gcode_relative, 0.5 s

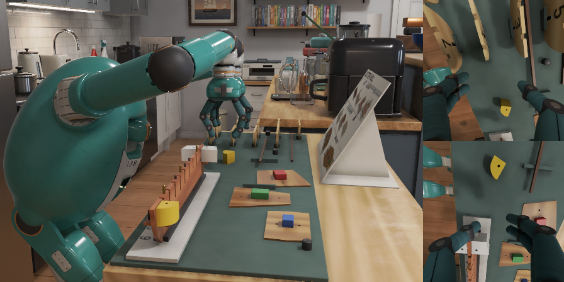R 425 -100 123, 0 0 -100, 99 15 0, 44, tips 0 -31 145, 12 30 147, -12 30 146. L 416 133 103, 0 0 -100, 96 -29 0, 84, tips 0 51 146, 12 -50 147, -12 -50 147. Base. Camera 597 -1305 384, -16 96 -23, 99 17 0

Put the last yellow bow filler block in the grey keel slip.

T1 G91 G1 X-3.4 Y93.0 Z-40.1 A-0.1 B0.1 C-31.0 S47.2
T1 M100 (thumb) 0.0 -0.9 0.0
T1 M100 (index) 0.0 1.3 0.0
T1 M100 (middle) 0.0 0.9 0.0
T2 G91 G1 X-6.4 Y59.5 Z3.0 A0.1 B-0.3 C-45.4 S100.4
T2 M100 (thumb) 0.0 8.5 0.2
T2 M100 (index) 0.0 -8.4 0.2
T2 M100 (middle) 0.0 -7.9 0.2
